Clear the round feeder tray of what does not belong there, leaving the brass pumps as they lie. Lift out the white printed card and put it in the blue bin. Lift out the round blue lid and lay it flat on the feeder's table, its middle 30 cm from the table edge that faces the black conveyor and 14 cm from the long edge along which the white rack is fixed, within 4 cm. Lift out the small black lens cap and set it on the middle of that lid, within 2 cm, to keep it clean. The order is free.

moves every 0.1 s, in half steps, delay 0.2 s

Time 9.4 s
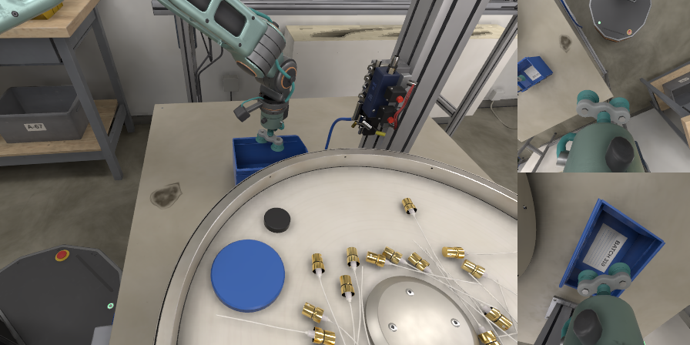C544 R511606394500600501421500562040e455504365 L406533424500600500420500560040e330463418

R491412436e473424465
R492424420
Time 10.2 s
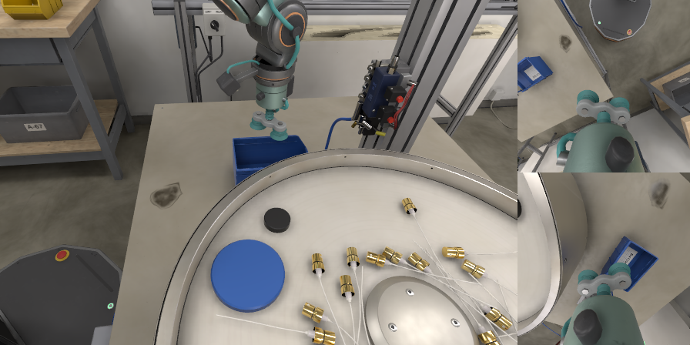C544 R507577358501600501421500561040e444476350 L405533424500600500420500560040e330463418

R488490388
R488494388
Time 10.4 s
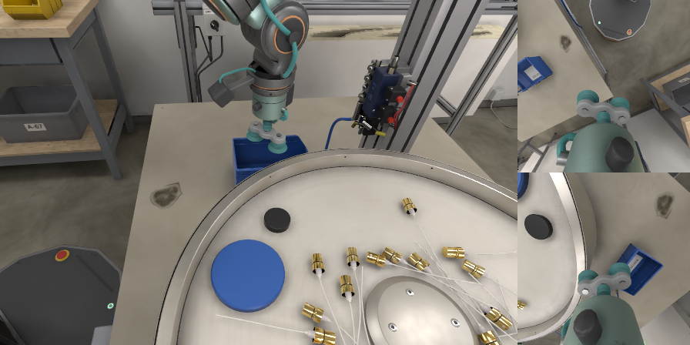C544 R506575346500600501421500561040e443473345 L405533424500600500420500560040e330463418

R488498388
R488502388
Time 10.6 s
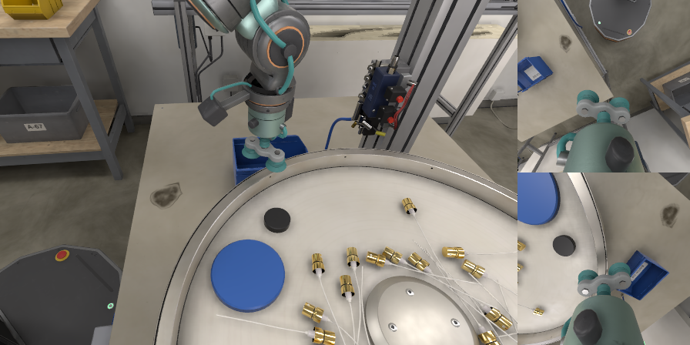C544 R504574334500600501421500561040e443472341 L405533424500600500420500560040e330463418

R488506388
R486506390
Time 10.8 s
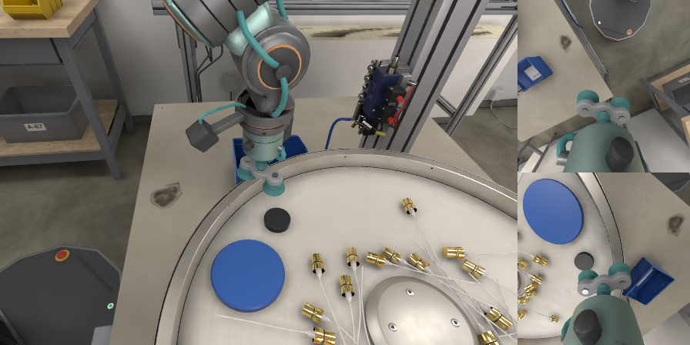C544 R503574321500600501421500561040e444471336 L405533424500600500420500560040e330463418

R488506400
R490506420
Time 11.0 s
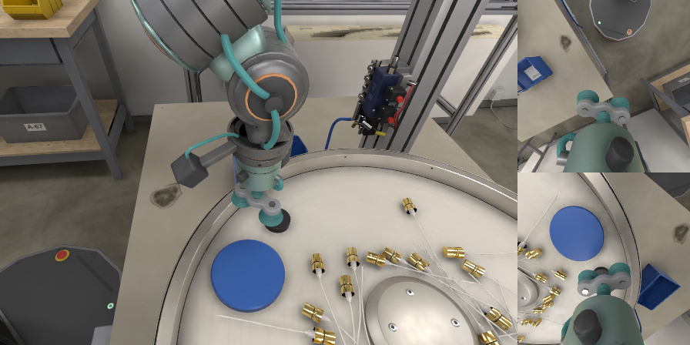C544 R501575309500600501421500561040e446471331 L406533424500600500420500560040e330463418

R493502450
R498500478
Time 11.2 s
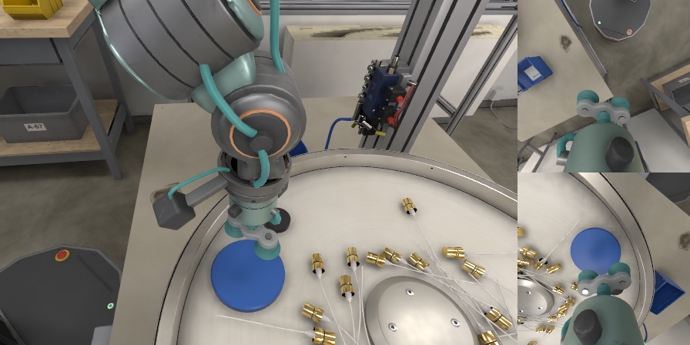C544 R500576300500600501421500561040e448471326 L405533424500600500420500560040e330463418

R500500496
hold
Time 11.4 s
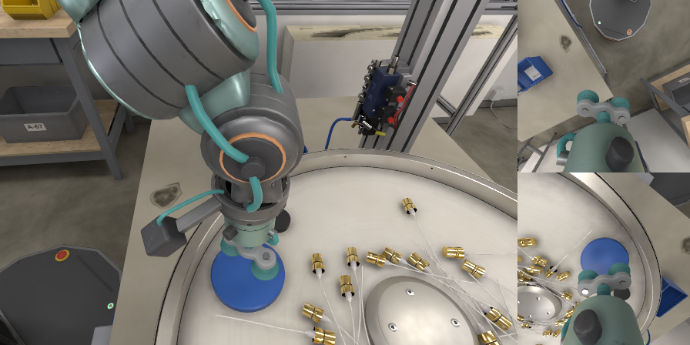C544 R500576297500600501421500561040e448471325 L405533424500600500420500560040e330463418

hold
R500520502
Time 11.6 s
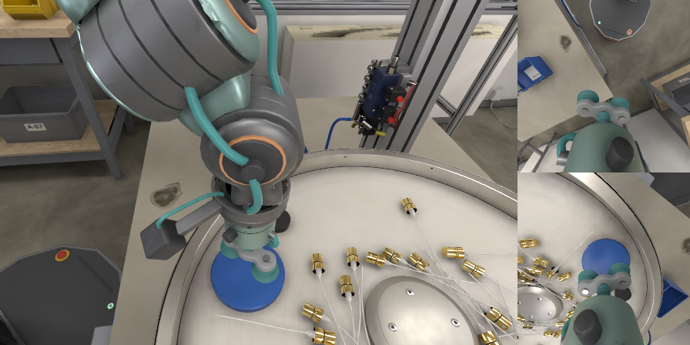C544 R500576297500600500421500561040e448471325 L405533424500600500420500560040e330463418

R502542502
R502548500
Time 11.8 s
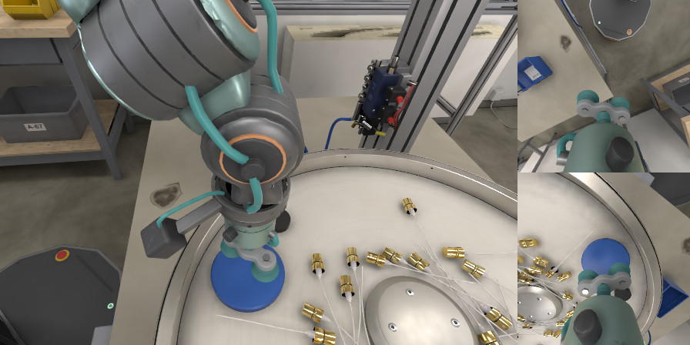C544 R500577297500600500421500561040e449472325 L405533424500600500420500560040e330463418

R502544500
R498534500
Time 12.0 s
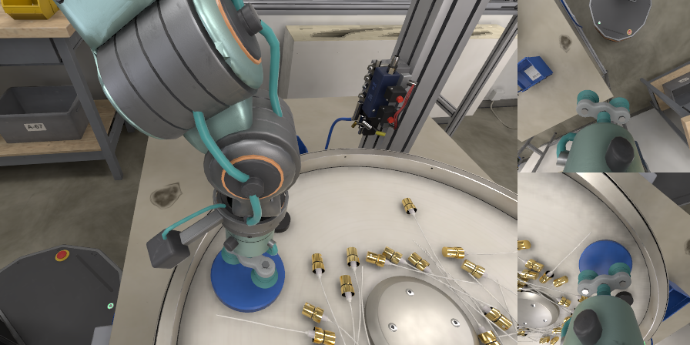C544 R500583297500600500421500561040e452475325 L405533424500600500420500560040e330463418

R498522500
hold
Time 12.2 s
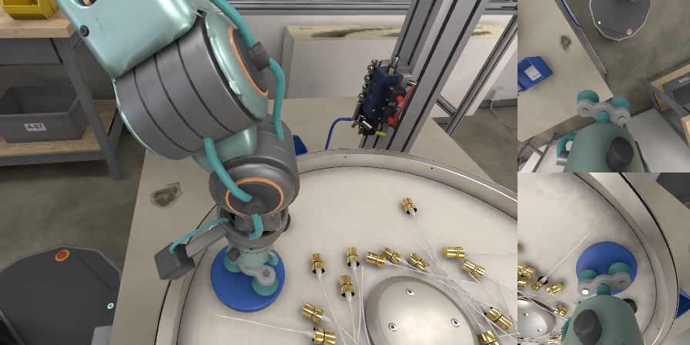C544 R500587297500600500421500561040e454477325 L406533424500600500420500560040e330463418

hold
R500502500500500500460
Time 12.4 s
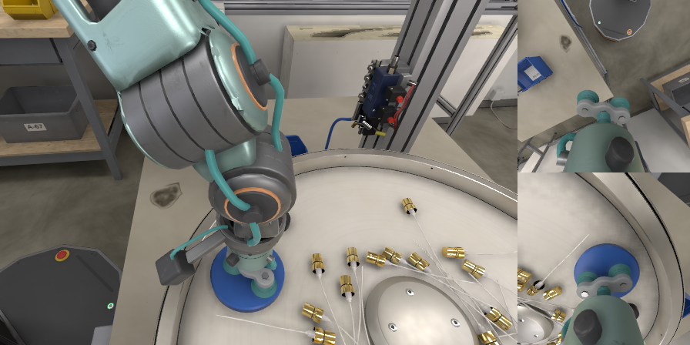C544 R500588297500600500421500561040e455478325 L405533424500600500420500560040e330463418

hold
hold
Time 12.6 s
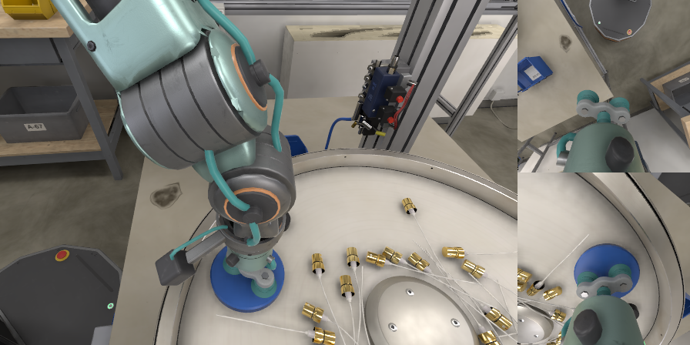C544 R500588297500600500421500561040e455478325 L405533424500600500420500560040e330463418

hold
hold
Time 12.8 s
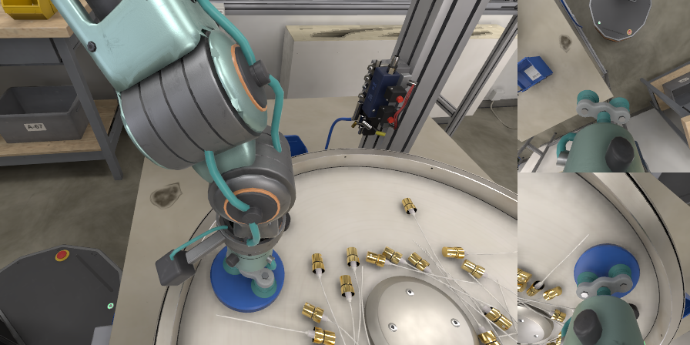C544 R500588297500600500421500561000e455478325 L405533424500600500420500560040e330463418

hold
hold
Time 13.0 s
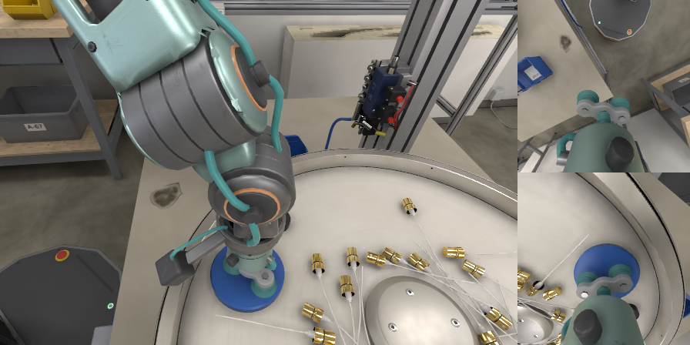C544 R500588297500600500421500561000e455478325 L405533424500600500420500560040e330463418

hold
R500470500
R498440502
R494424514
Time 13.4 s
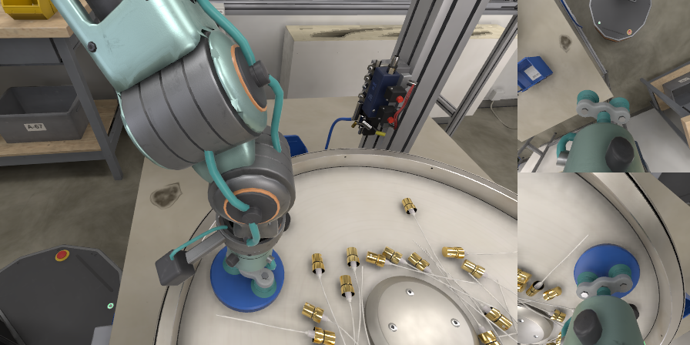C544 R500587297500600500421500561000e453477325 L405533424500600500420500560040e330463418

R489422528
R483440548
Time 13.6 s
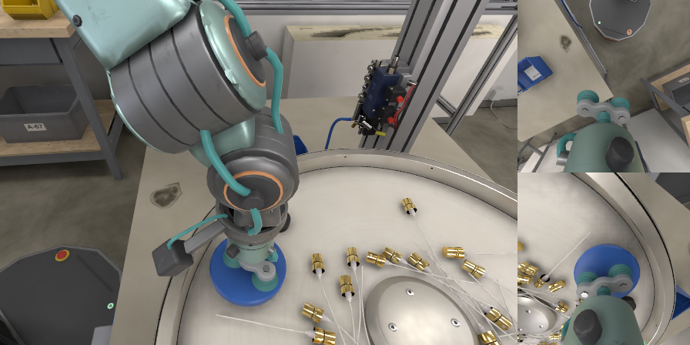C544 R500580298500600500421500561000e449472326 L406533424500600500420500560040e330463418

R477464568
R470488587
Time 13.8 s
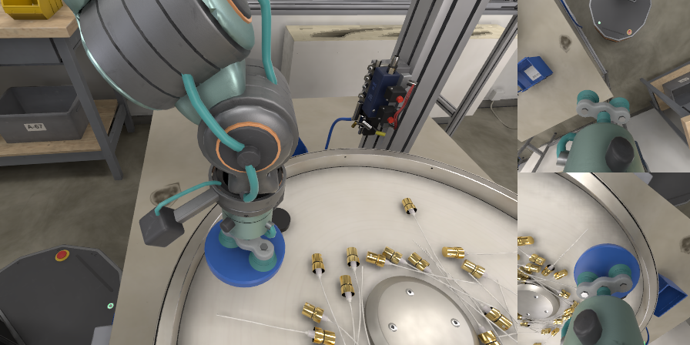C544 R498571302501600500421501561000e443468329 L405533424500600500420500560040e330463418

R466504595
R466516597
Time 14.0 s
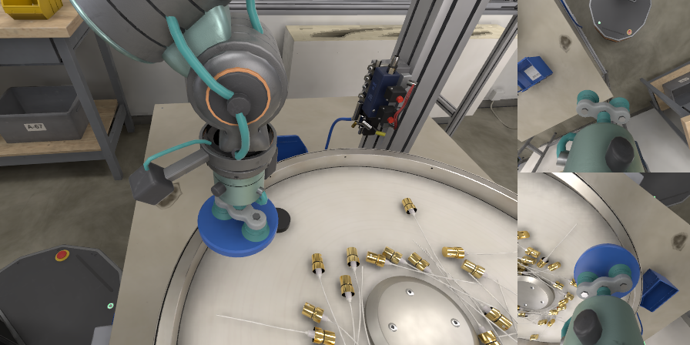C544 R496568310501600500421501561000e438466335 L405533424500600500420500560040e330463418

R466524597
R466532595
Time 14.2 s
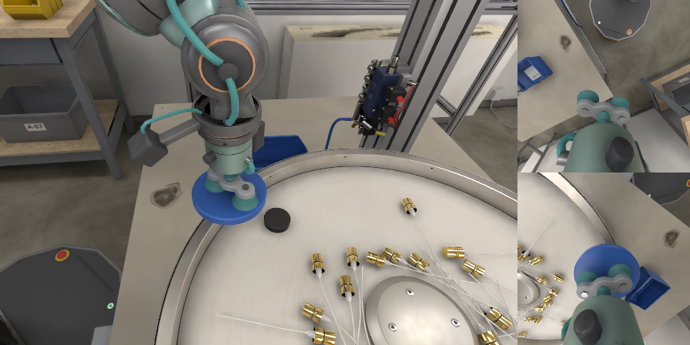C544 R492570321500600500421501561000e435465341 L405533424500600500420500560040e330463418

R466536595
R466536593
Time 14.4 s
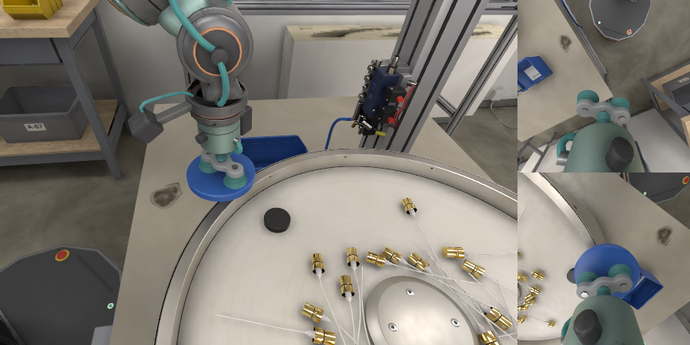C544 R488573332500600499421501561000e432466346 L405533424500600500420500560040e330463418

R466538591e485518552
R466540591e487524554
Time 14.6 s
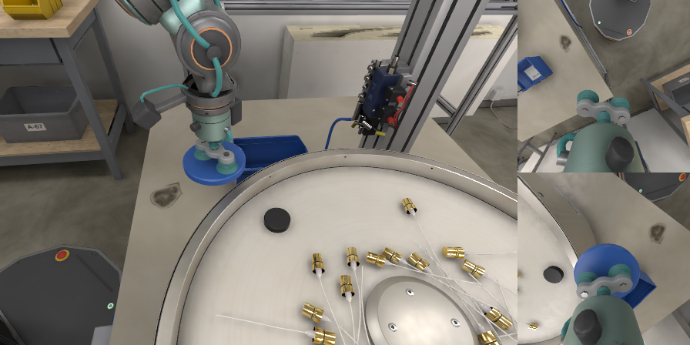C544 R484577342500600499421501561000e430467352 L405533424500600500420500560040e330463418

R466542591e489526550
R466544591e489528548
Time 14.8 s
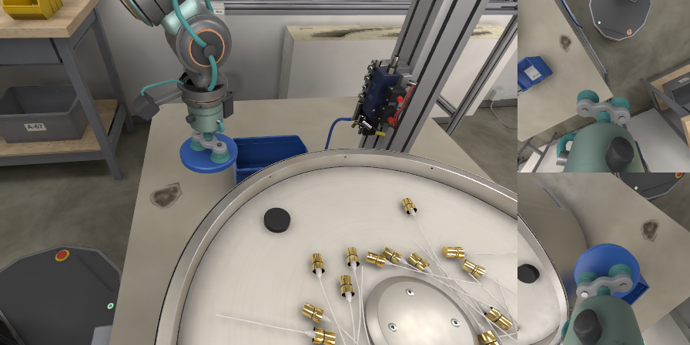C544 R481581352500600499421501561000e429470358 L405533424500600500420500560040e330463418

R466546589e489530548
R468546589e491534548
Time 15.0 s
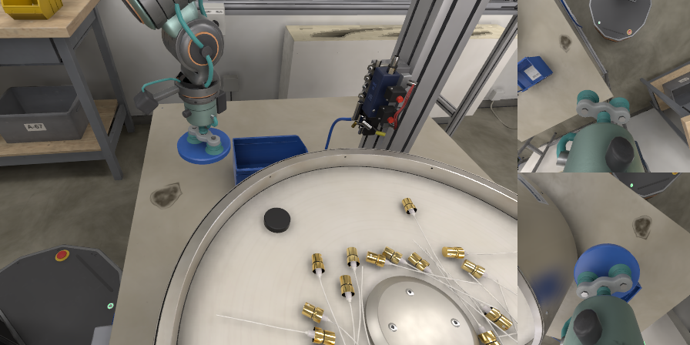C544 R477586362500600499421501561000e427473364 L405533424500600500420500560040e330463418

R468548589502500502500e491536548
R468550587
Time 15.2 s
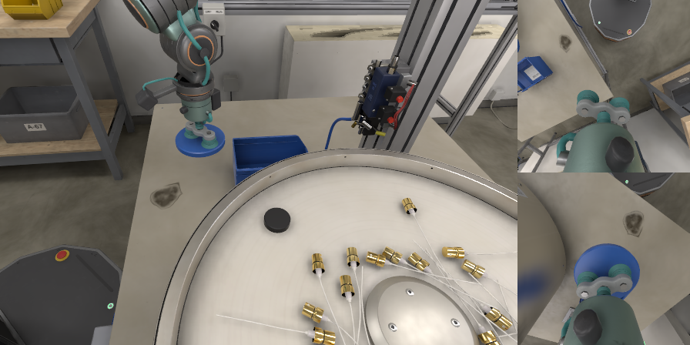C544 R473591372500600499421501561000e426477369 L405533424500600500420500560040e330463418

R468552585
R468554585
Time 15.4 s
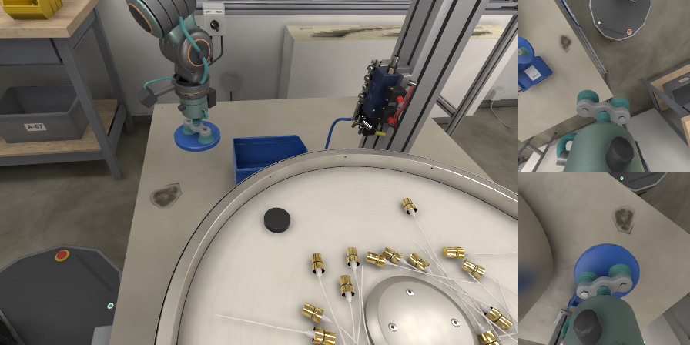C544 R470596382500600499421500561000e425481374 L405533424500600500420500560040e330463418

R468558583
R470562577
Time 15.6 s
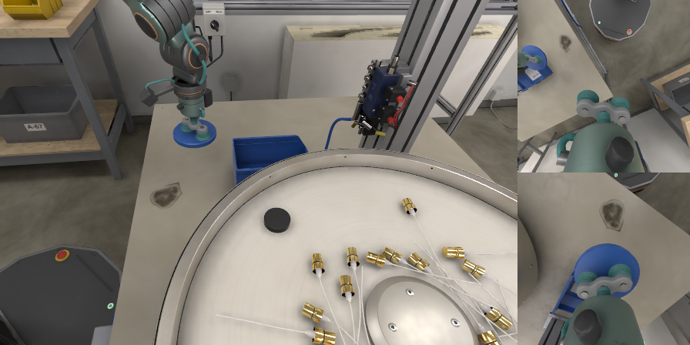C544 R467602391499600499421500561000e425486379 L405533424500600500420500560040e330463418

R472568575
R477576570
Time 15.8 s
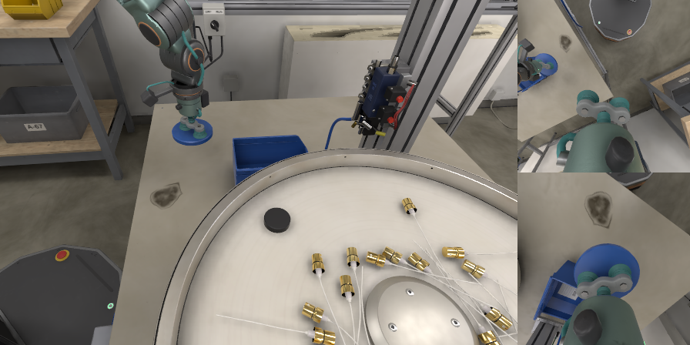C544 R463609400499600499421500561000e424492384 L405533424500600500420500560040e330463418

R479580562
R483582546
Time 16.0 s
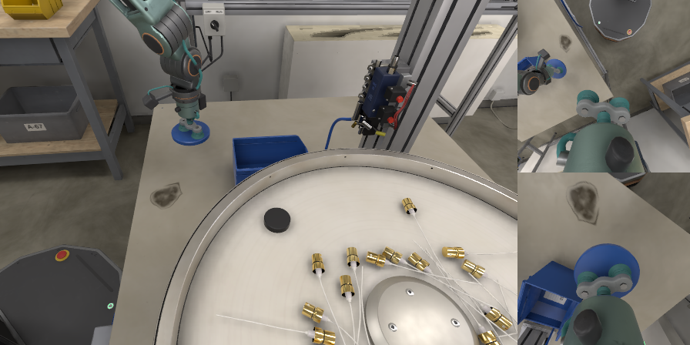C544 R460617409499600499421500561000e425500388 L405533424500600500420500560040e330463418

R487580532
R496572518
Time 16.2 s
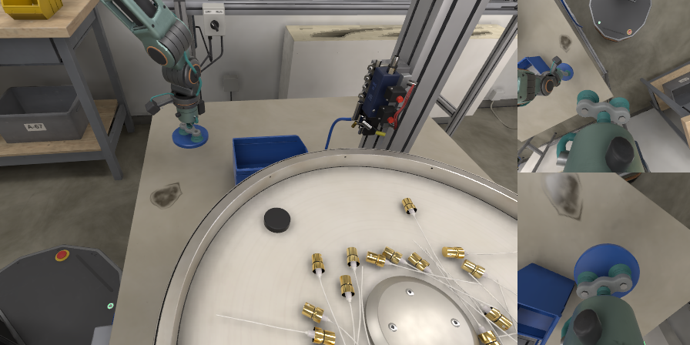C544 R458626415499600499421500561000e425508392 L405533424500600500420500560040e330463418

R500558508
R500544500
